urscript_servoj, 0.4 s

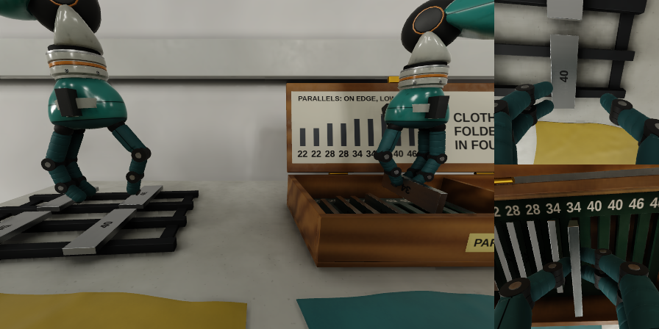R joints 94 69 -69 90 94 -89 132, 542 -274 86, 1 1 -100, 0 -100 -1, 3, tips 0 -12 145, 12 9 146, -12 9 146. L joints 109 72 -88 107 -78 75 -29, 484 204 88, 2 -7 -100, 8 -99 7, 52, tips 0 35 145, 12 -34 146, -12 -34 146. Torso joints 441. Base. Head 0 12. Camera 198 0 184, 98 0 -21, 0 -100 0
servoj([1.6403, 1.2034, -1.2017, 1.5704, 1.6428, -1.5539, 2.3052]) # right
rq_move(248) # right
set_thumb([0.000, -0.012, 0.145]) # right
set_index([0.012, 0.009, 0.146]) # right
set_middle([-0.012, 0.009, 0.146]) # right
servoj([1.8984, 1.2525, -1.5375, 1.8595, -1.3583, 1.3122, -0.5100]) # left
rq_move(149) # left
set_thumb([0.000, 0.035, 0.145]) # left
set_index([0.012, -0.034, 0.146]) # left
set_middle([-0.012, -0.034, 0.146]) # left
set_torso([0.441])
set_base([0.000, 0.000, 0.0000])
set_head([-0.0005, 0.2111])

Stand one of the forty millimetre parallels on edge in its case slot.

servoj([1.6236, 1.1975, -1.2051, 1.5685, 1.6319, -1.5391, 2.3036]) # right
rq_move(255) # right
set_thumb([0.000, 0.019, 0.126]) # right
set_index([0.012, -0.015, 0.133]) # right
set_middle([-0.012, -0.016, 0.132]) # right
servoj([1.8821, 1.2369, -1.5666, 1.8526, -1.4085, 1.3330, -0.5023]) # left
rq_move(148) # left
set_thumb([0.000, 0.036, 0.145]) # left
set_index([0.012, -0.035, 0.146]) # left
set_head([0.0022, 0.2120])
